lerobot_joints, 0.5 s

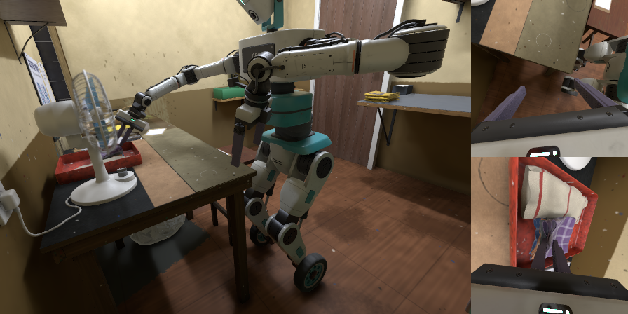R joints 76 56 -94 73 68 -36 -61, 678 -418 809, 64 0 -77, 77 0 64, 15. L joints 86 72 -90 129 99 -72 -8, 341 200 882, -2 -34 -94, -89 -43 17, 128. Torso joints 322. Base. Camera 707 748 1134, -47 -80 -38, -85 53 -6
{"right_j1.pos": 75.7, "right_j2.pos": 55.9, "right_j3.pos": -93.7, "right_j4.pos": 72.7, "right_j5.pos": 67.9, "right_j6.pos": -35.8, "right_j7.pos": -60.9, "right_grip.pos": 12, "left_j1.pos": 85.8, "left_j2.pos": 71.5, "left_j3.pos": -89.8, "left_j4.pos": 128.8, "left_j5.pos": 98.6, "left_j6.pos": -71.8, "left_j7.pos": -7.7, "left_grip.pos": 100, "t1.pos": 321.9, "forward.pos": 0.0, "left.pos": 0.0, "turn_left.pos": 0.0}

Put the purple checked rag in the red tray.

{"right_j1.pos": 78.4, "right_j2.pos": 57.9, "right_j3.pos": -93.3, "right_j4.pos": 76.0, "right_j5.pos": 72.6, "right_j6.pos": -44.2, "right_j7.pos": -64.0, "right_grip.pos": 12, "left_j1.pos": 85.8, "left_j2.pos": 71.5, "left_j3.pos": -89.8, "left_j4.pos": 128.8, "left_j5.pos": 98.6, "left_j6.pos": -71.8, "left_j7.pos": -7.7, "left_grip.pos": 100, "t1.pos": 321.9, "forward.pos": -0.2, "left.pos": 0.0, "turn_left.pos": 0.0}
